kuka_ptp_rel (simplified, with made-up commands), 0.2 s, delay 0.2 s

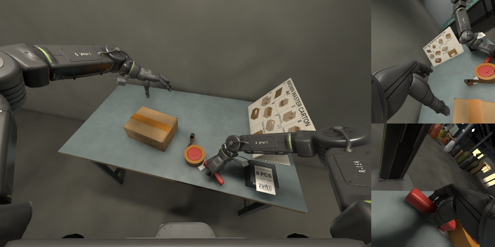R joints 71 40 -119 90 -58 43 83, 375 -137 35, 0 0 -100, -52 85 0, 15, tips 14 23 104, 25 50 105, 5 51 106, -8 36 47, -18 35 43. L joints 109 31 -130 68 -10 48 101, 618 116 336, 4 -20 -98, -21 96 -21, 81, tips 13 10 103, 17 -89 104, 3 -90 106, -11 -90 102, -23 -88 85. Torso joints 800. Base. Head 0 50. Camera 132 0 706, 64 0 -77, 0 -100 0

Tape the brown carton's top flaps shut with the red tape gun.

R: PTP_REL {A1 4.51, A2 1.25, A3 0.47, A4 3.84, A5 -0.42, A6 1.52, A7 3.32}
R: GRIP(1.0)
R: SET_middle({middle_x -0.1, middle_y -2.6, middle_z -2.7})
